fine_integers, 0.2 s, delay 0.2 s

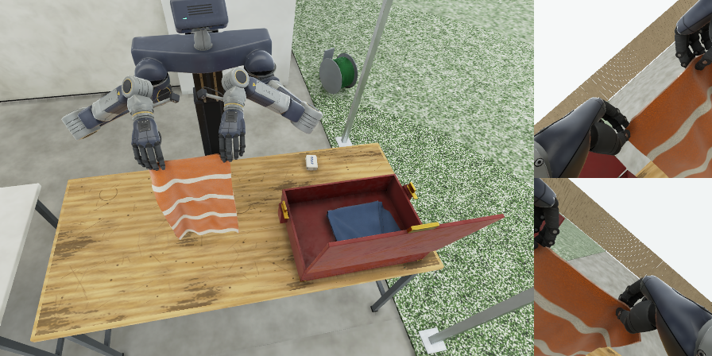R 521 -175 508, 42 5 -91, 90 10 42, 0, tips 17 46 121, 23 59 126, 4 57 125, -13 51 122, -28 53 109. L 520 30 508, 42 -9 -90, -88 20 -43, 0, tips 18 -46 122, 23 -61 127, 5 -58 126, -12 -50 122, -28 -52 110. Base. Camera 1184 10 1262, -59 13 -80, 18 98 3
52126,-17456,50767,18801,20933,4692,0,1740,4580,12129,2290,5936,12575,424,5697,12525,-1262,5118,12162,-2808,5312,10894,52022,3022,50752,-17634,21999,-4862,0,1750,-4560,12158,2263,-6143,12682,469,-5802,12642,-1221,-4975,12181,-2755,-5188,10955,0,0,0

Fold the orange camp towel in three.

52120,-17462,50781,18804,20934,4694,0,2074,7787,10105,1912,3370,11361,472,4559,11976,-1262,5109,12162,-2800,5308,10895,52010,3024,50764,-17637,21990,-4865,0,2141,-7881,10066,1896,-3323,11336,499,-4376,11910,-1222,-4968,12181,-2748,-5184,10956,3,16,0
